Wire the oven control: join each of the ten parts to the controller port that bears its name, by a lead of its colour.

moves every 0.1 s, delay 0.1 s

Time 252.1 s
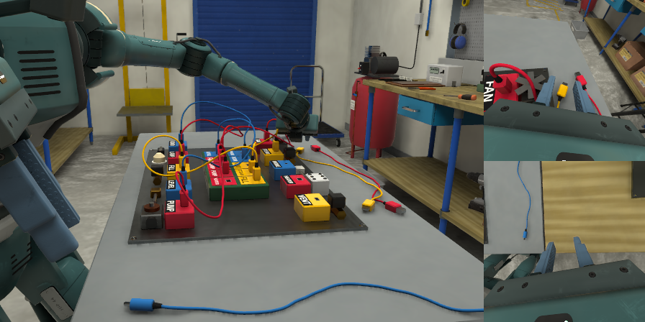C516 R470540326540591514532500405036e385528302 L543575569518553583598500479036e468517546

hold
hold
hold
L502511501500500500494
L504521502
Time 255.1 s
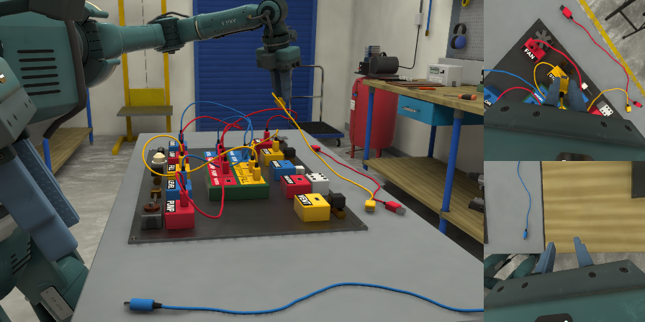C516 R470540326540591514532500405036e385528302 L525541535512599511566500425018e451503558

L479497463490511512500
L479501463491511512500
L480506463492511513500
L480512464492511514500
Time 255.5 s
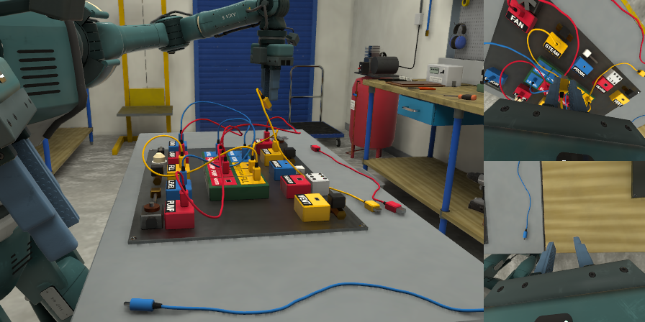C516 R470540326540591514532500405036e385528302 L516542518494600497552500415018e455503556

L482520468492511514500
L484527473493511513500e514505491
L489534480494511514500e513506491
L493536488494511514500e516511489
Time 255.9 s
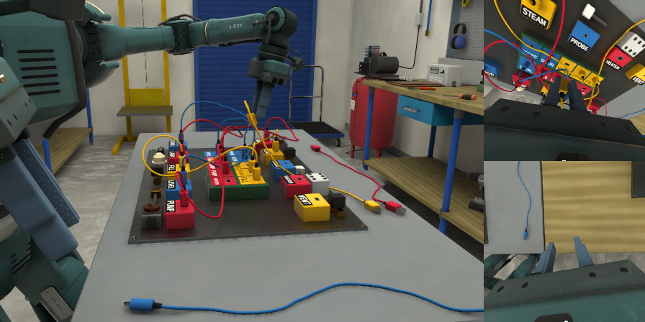C516 R470540326540591514532500405036e385528302 L509553506472595490536501407018e461505552

L497534494495511514500
L499529498496511514500
L499523499497511514500
L499517500497510513500
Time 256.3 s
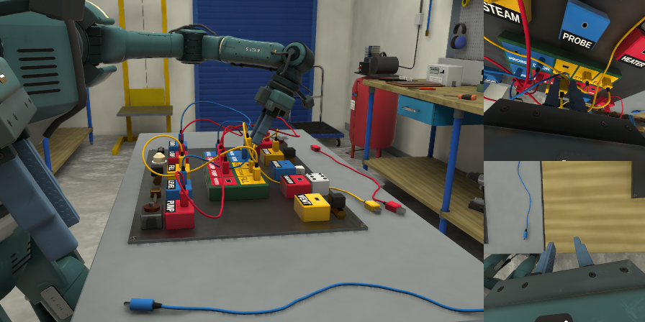C516 R470540326540591514532500405036e385528302 L508566504450586490520500402018e470511545

L500509500498506508500
hold
hold
hold
